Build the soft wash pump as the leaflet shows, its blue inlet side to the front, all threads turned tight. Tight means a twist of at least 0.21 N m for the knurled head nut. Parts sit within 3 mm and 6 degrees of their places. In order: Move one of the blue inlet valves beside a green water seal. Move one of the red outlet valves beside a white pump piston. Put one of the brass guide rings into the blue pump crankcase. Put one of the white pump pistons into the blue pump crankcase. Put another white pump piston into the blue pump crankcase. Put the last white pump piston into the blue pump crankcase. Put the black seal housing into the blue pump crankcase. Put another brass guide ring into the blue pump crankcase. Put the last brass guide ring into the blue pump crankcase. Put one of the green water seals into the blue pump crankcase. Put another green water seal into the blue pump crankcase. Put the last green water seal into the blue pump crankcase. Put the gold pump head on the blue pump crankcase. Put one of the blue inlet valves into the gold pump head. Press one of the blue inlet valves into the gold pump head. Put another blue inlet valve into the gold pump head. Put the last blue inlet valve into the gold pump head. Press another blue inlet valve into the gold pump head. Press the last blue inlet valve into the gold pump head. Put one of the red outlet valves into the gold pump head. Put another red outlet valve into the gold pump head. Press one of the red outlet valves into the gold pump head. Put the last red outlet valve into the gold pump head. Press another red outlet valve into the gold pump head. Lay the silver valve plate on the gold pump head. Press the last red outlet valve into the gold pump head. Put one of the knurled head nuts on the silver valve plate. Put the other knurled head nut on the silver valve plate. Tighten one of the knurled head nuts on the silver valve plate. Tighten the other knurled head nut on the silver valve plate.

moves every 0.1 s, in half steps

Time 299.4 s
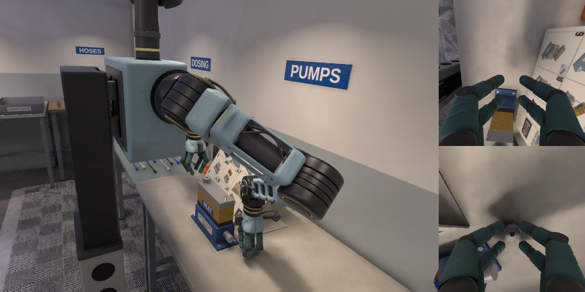C519 R531648427500600500517500402021t519481631i519519631m481519631r481481631e545562360 L481614501500600500578500563021t518519631i519481631m481481631r481518631e423547550

R500524500t500505500i500495500m500495500r500506500 L582474487500456500500i500502499m500502499r500499500
R500514500 L580472477500454500500i500501500m500501500r500500501
Rt500505500m500495500r500506500 L571468465500454500500
R498506499t500505500i500495500m500495500r500506500 L554466450501454498500r500501500
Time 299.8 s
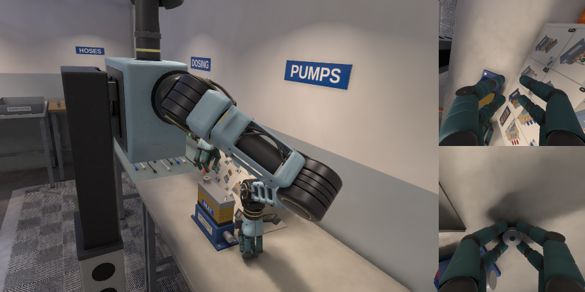C519 R532650427500600500517500402012t519486631i519514631m481514631r481487631e545563361 L494609498499600500559500581021t518519631i519482631m481482631r481518631e437549549

Rt500505500i500495500m500495500r500506500 L537464436501454498500
Rt500505500i500495500m500495500r500506500 L517464425501456498500
Rt500505500i500495500m500495500r500506500 L502468420500454500500
Rt500499500i500495500m500500499r500506500 L491474416498454499500
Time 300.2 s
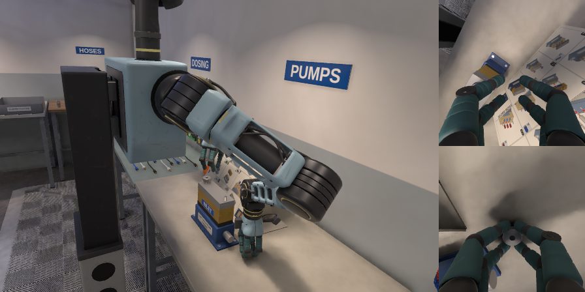C519 R531650427500600500517500402004t519491632i519511632m481511632r481490632e544563360 L497603486500600501536500593021t518519631i519482631m481482631r481519631e449551546

Ri500494499m500500499r500506499 L483486416498454499500
Rt500502499i500497499m500497499r500503498 L482508423500456500500
R501506498t500507497i500494497m500491497r500507496 L483532434500460500500
R501500498t500509497i500492496m500489496r500510495 L490546456500472500500
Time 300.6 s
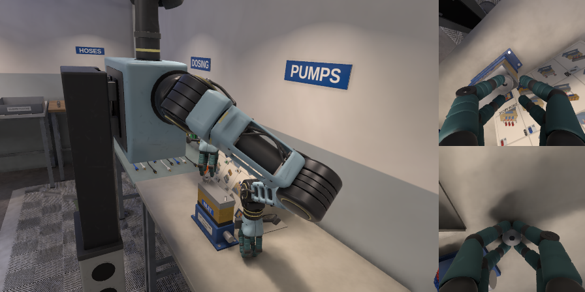C519 R531650426500600500517500402001t519491631i519509631m481510631r481491631e544563360 L494604473500600501513499599021t518519631i519482631m481482631r481519631e457555541

R500492500 L493548476
R499482502t500506498i500492496m500492497 L497534489498494499500
R499474502i500491496m500492497
R497468501
